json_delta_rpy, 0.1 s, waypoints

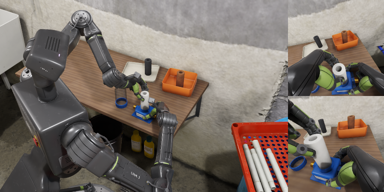R 459 8 28, -25 68 -69, 93 37 2, 63, tips 16 4 126, 24 83 126, 7 83 125, -10 43 56, -22 42 51. L 442 39 124, 28 -32 -91, -79 -61 -3, 31, tips 19 -23 124, 25 -70 126, 7 -67 125, -10 -43 56, -22 -42 51. Base. Camera -158 -826 1063, 43 61 -67, 81 -58 -1

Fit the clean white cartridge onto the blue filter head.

{"right": {"position": {"x": 0.4, "y": 0.2, "z": -2.0}, "rotation": {"roll": -0.2, "pitch": 0.5, "yaw": 0.0}, "grip": 0.51, "thumb": {"thumb_x": 3.6, "thumb_y": 37.5, "thumb_z": -3.3}, "index": {"index_x": -2.4, "index_y": -22.9, "index_z": -4.2}, "middle": {"middle_x": -0.9, "middle_y": -18.0, "middle_z": -4.2}, "ring": {"ring_x": -0.4, "ring_y": -0.5, "ring_z": -0.2}, "little": {"little_x": 0.7, "little_y": -1.0, "little_z": 0.8}}, "left": {"position": {"x": -2.6, "y": 1.9, "z": -14.2}, "rotation": {"roll": 0.7, "pitch": 1.3, "yaw": 0.1}, "grip": 0.17, "thumb": {"thumb_x": -1.1, "thumb_y": -28.5, "thumb_z": -9.0}, "index": {"index_x": -3.5, "index_y": 17.0, "index_z": -5.0}, "middle": {"middle_x": -1.2, "middle_y": 13.0, "middle_z": -5.0}, "ring": {"ring_x": -0.1, "ring_y": -0.3, "ring_z": -0.1}, "little": {"little_x": 0.7, "little_y": 0.8, "little_z": 0.2}}, "base": {"forward": 0.1, "left": -0.1, "turn_left": 0.0}}
